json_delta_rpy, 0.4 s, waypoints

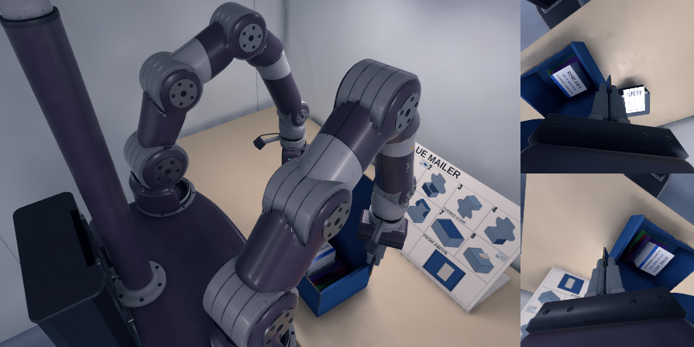R 421 -116 232, -1 -1 -100, -62 79 0, 6. L 420 213 231, 0 0 -100, 61 79 0, 7. Base. Camera -62 -437 951, 38 65 -66, 85 -53 -3

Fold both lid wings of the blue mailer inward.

{"right": {"position": {"x": -9.4, "y": 15.2, "z": -0.9}, "rotation": {"roll": -0.1, "pitch": 0.0, "yaw": -12.8}, "grip": 0.04}, "left": {"position": {"x": -9.3, "y": -15.4, "z": 1.0}, "rotation": {"roll": 0.2, "pitch": 0.1, "yaw": 12.4}, "grip": 0.08}}
